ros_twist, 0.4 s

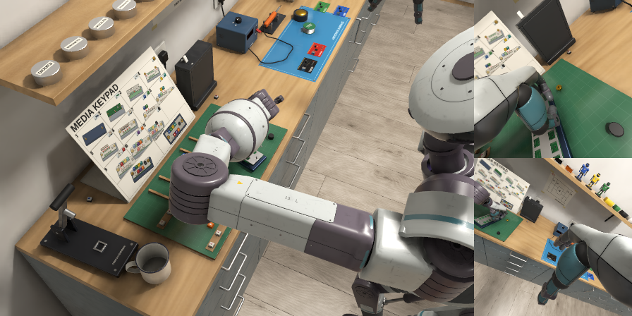R 327 -561 405, 0 0 -100, 100 -9 0, 119, tips 21 -14 152, 30 130 154, 6 130 155. L 690 -195 32, 1 0 -100, -97 24 0, 4, tips 24 -40 133, 27 -76 135, 9 -55 93. Camera 262 696 1097, 27 -58 -77, -90 -43 1

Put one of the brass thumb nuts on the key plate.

right_twist: {linear: {x: 0.000, y: 0.000, z: 0.000}, angular: {x: 0.00, y: 0.00, z: 0.00}}
right_gripper: {position: 0.119}
right_thumb: {thumb_x: 0.000, thumb_y: 0.000, thumb_z: 0.000}
right_index: {index_x: 0.000, index_y: 0.000, index_z: 0.000}
right_middle: {middle_x: 0.000, middle_y: 0.000, middle_z: 0.000}
left_twist: {linear: {x: 0.040, y: -0.022, z: 0.078}, angular: {x: 0.00, y: 0.00, z: 0.12}}
left_gripper: {position: 0.012}
left_thumb: {thumb_x: 0.000, thumb_y: 0.009, thumb_z: 0.000}
left_index: {index_x: -0.003, index_y: -0.009, index_z: 0.000}
left_middle: {middle_x: 0.000, middle_y: 0.000, middle_z: 0.000}
